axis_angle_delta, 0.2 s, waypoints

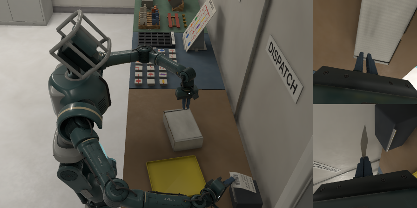R 654 -414 1064, 82 56 -14, -18 2 -98, 0. L 555 90 1031, 4 1 -100, -99 -11 -4, 10. Base. Camera 241 -1133 2125, 10 75 -66, 99 -10 3

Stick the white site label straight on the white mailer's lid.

right position: 0.0 0.0 0.0; rotation: 0.15 0.32 -0.93 0.1; gripper: 0.3
left position: 0.0 -0.1 -0.1; rotation: 0.01 -1.00 0.04 0.5; gripper: 0.7
